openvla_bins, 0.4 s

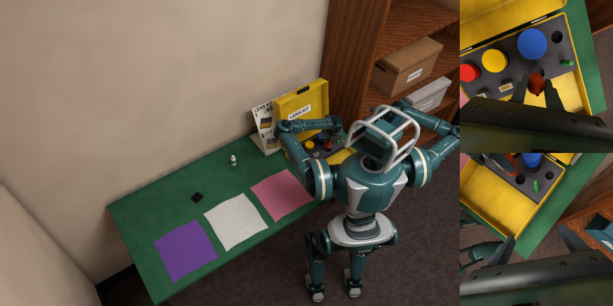R 763 -112 2096, -37 53 76, 17 -77 62, 90. L 553 -63 2150, 6 43 90, 100 0 -7, 32. Base. Camera 1764, -7 -64 -77

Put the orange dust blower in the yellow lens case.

128 128 128 128 128 128 208 134 137 146 128 128 128 69 128 128 128
